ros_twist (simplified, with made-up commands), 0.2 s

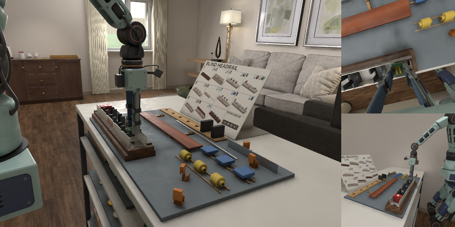R 427 174 101, 1 0 -100, -18 -98 0, 31. Base. Camera 41 -501 371, 60 75 -28, 79 -62 2

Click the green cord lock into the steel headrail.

twist: {linear: {x: 0.000, y: 0.002, z: -0.092}, angular: {x: 0.00, y: 0.00, z: 0.00}}
gripper: {position: 0.001}
cmd_vel: {linear: {x: 0.000, y: 0.000}, angular: {z: 0.00}}
